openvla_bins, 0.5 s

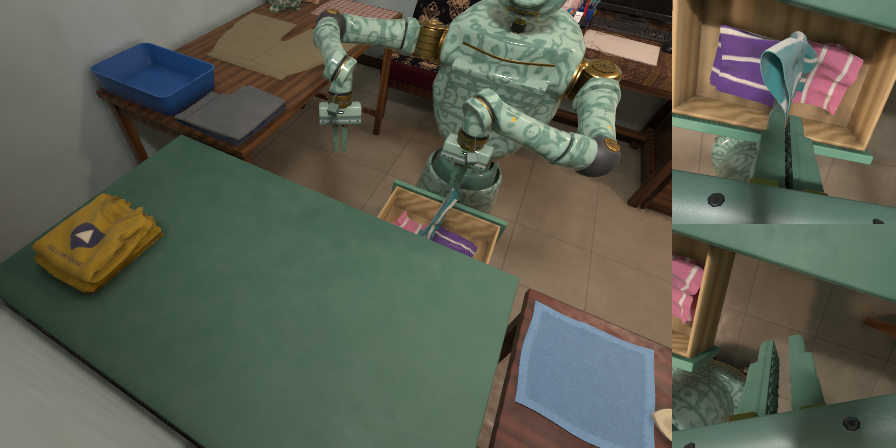R 12 -220 1033, 1 82 58, -100 2 -1, 10. L 313 -109 960, -8 70 71, -88 -39 29, 2. Base. Camera 1541, 3 -64 -77

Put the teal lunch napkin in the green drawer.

128 128 128 128 128 128 24 157 155 135 128 128 128 0 128 128 128
